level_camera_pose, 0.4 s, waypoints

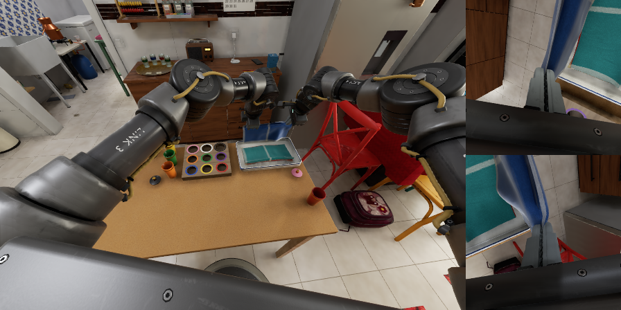R 272 472 620, -5 89 45, -11 -45 88, 2. L 76 474 596, -5 89 45, 11 45 -88, 2. Base. Camera 634, 0 76 65, 100 0 0
R568618405495589545489455588002 L519618399495589545511545412002 B500500500

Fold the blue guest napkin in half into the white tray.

R568618405495589545489455588000 L519618399495589545511545412000
